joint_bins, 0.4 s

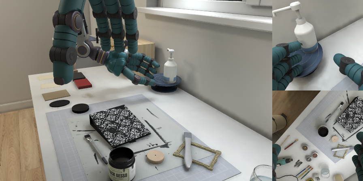R joints -38 57 -20 74 -2 59 -63, 737 144 353, 0 0 -100, 0 100 0, 202, tips 0 -119 232, 37 116 235, 0 116 235, -37 116 235. L joints 55 60 -4 95 -40 -57 78, 689 765 93, 88 28 -38, 23 -96 -18, 87, tips 0 59 232, 37 -56 234, 0 -56 234, -37 -56 234. Torso joints 211. Camera 964 -273 465, -30 87 -39, 95 32 0

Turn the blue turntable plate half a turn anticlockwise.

128 128 128 128 128 128 128 255 128 128 128 128 128 128 128 128 128 128 128 128 114 132 135 130 161 130 110 111 128 128 128 128 128 128 128 128 128 128 129 129 128
